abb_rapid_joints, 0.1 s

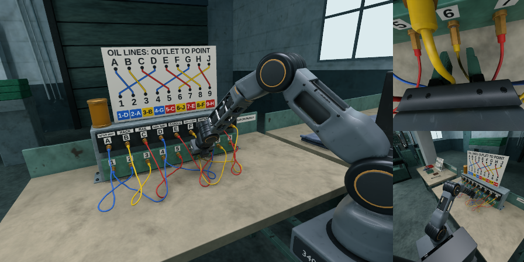R joints 71 41 94 -68 14 83, 220 -592 73, -1 -66 -75, -100 2 0, 28. Torso joints 499. Base. Camera 550 179 452, -38 -88 -30, -91 41 -5
MoveAbsJ [70.9,40.7,94.4,-68.4,14.0,83.2], vmax, fine, tool0;
g_MoveTo 28.4;
Set_torso [498.9];
Set_base [0.0,0.0,0.0];

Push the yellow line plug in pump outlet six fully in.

MoveAbsJ [71.0,41.3,93.7,-67.5,14.0,82.3], vmax, fine, tool0;
